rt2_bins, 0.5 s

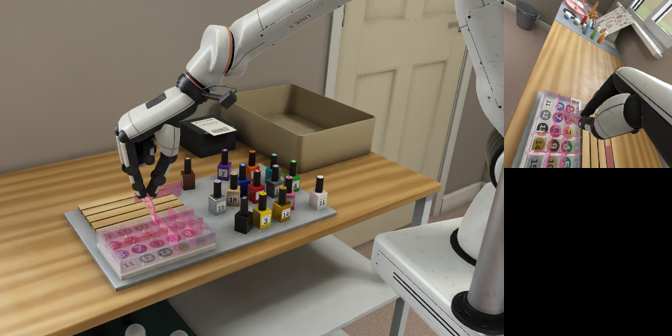R 392 556 131, 0 6 -100, 11 99 6, 0, tips 22 59 176, 24 77 179, 9 64 89, -15 61 79, -31 60 72. Camera -487 717 593, 83 -35 -43, -37 -93 4

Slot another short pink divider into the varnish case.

0 108 133 120 134 129 167 255 128 128 128 128 128 128 128 128 128 128 128 128 128 128 128
